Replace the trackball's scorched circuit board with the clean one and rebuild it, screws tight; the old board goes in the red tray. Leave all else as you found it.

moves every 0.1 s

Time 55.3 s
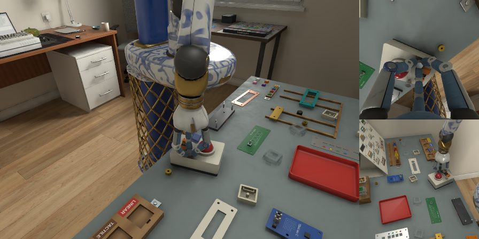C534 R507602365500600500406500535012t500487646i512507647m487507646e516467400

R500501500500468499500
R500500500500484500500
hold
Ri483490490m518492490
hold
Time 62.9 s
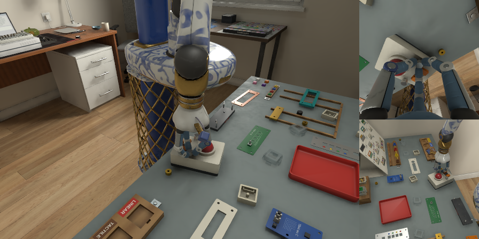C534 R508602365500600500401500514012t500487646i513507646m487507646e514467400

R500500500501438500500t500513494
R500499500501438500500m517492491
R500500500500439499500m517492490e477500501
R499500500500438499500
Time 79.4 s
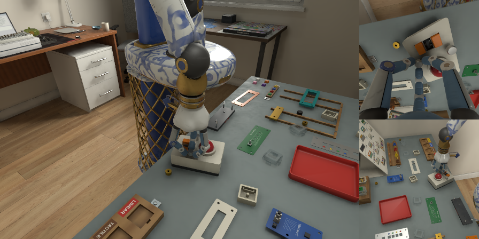C534 R508602364500600500597500525018t500482646i515506647m485508646e478473401

R500497500500560501500
R500499500500561500500
R500499500500561500500i501501500
R500499500500561501500t500499501i501502500
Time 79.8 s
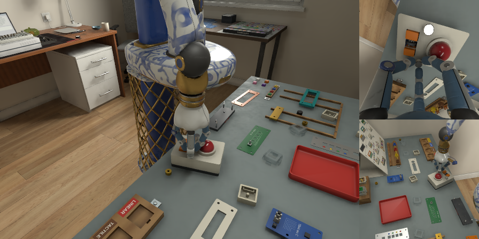C534 R508601364500600500576500435018t500483646i515506646m485508646e488468401

R500500500500561501500i501503500e520495499
R500500500499562501500m499501501
R499500500499562501500
R500499500500562500500
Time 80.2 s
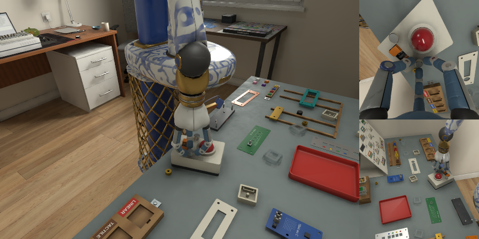C534 R508601364500600500496500400020t500482647i516509646m484509646e497466401

R500499499500561500500
R500500500500561501500
R500500500500562501500
R500499500499562501500e517499500
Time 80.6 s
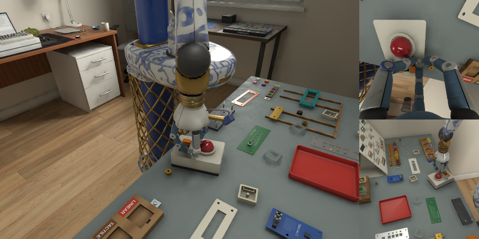C534 R508601364500600500426500432021t500482647i516509646m484509647e505466401

R500499500499561501500t500499500
R500500500500561501500
R500500500500562500500
R500500500499561501500
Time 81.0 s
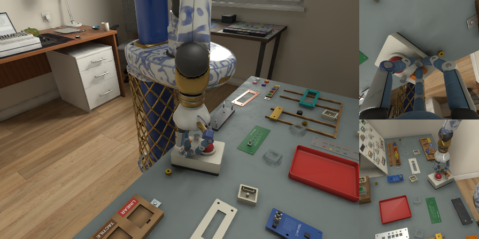C534 R508601364500600500404500527021t500481647i516509646m484509647e513466401

R500502500499561501500
R501503500500556501500
R500502500500536500500
R500501500500514500500
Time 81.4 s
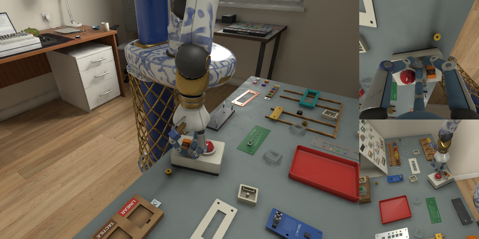C534 R508602364500600500445500584021t500481647i516509646m484509647e521467401

hold
hold
Rt500503500i498499500m503499500
Rt500505500i496498500m504497500
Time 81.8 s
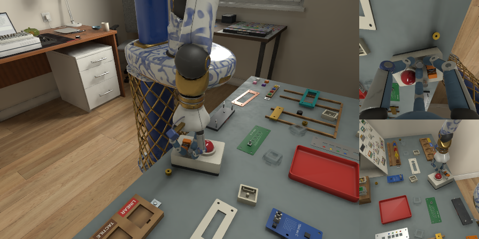C534 R508602364500600500450500587021t500481647i516509646m484509647e521468401

Rt500505500i496498500m505497500
Rt500505500i496498500m502498500
Rt500501500i499500500m502499499
Rt500505497i493496496m508495495
Rt500509495i487493492m514492492
Rt500513493i483490489m518490489
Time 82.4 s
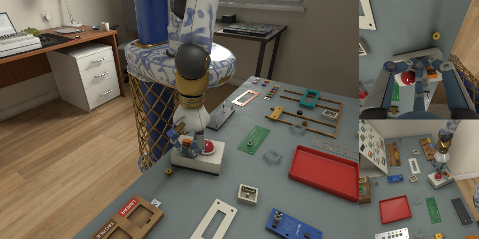C534 R508602364500600500450500586013t500486646i513507647m487507647e521468401

R500499500500496500500t500512494i483491490
R500499500500475500500
R500499500500453500500e481497500
R500499500500441499500m517491490
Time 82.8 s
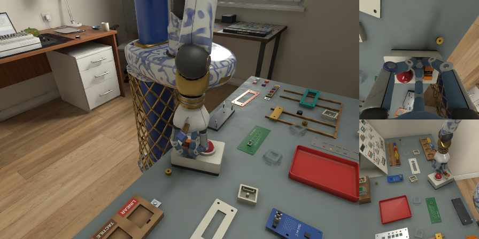C534 R508602364499600500423499564012t500487646i512508646m487507646e517467401

R500499500500438499500
R500500500500438499500
R500500500500438499500
R500499500501439500500i486490491m518493490
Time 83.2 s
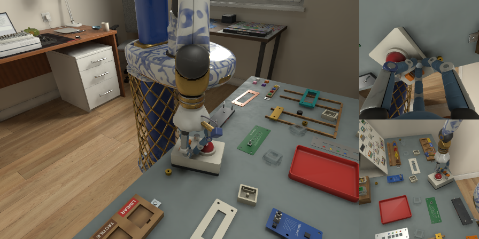C534 R508602364500600500402500479012t500487646i512508646m487506646e509466400

R500500500501439500500
R500500500500438499500
R500499500500438499500
R500500500501439499500e476503500
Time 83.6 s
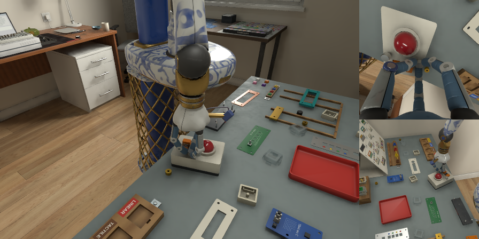C534 R508602364500600500446500416012t500487646i512508646m487506646e501466401

R501500500501439499500
R501500500500438499500
R501500500500438499500
R501500500501439499500
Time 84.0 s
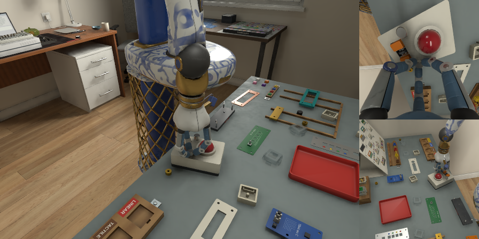C534 R508602364500600499532500405012t500486646i512507646m487506646e492468401

R501500500501439499500i487489491m519494490e475508501
R501500500500439499500
R501500500500439500500
R502500500500438500500
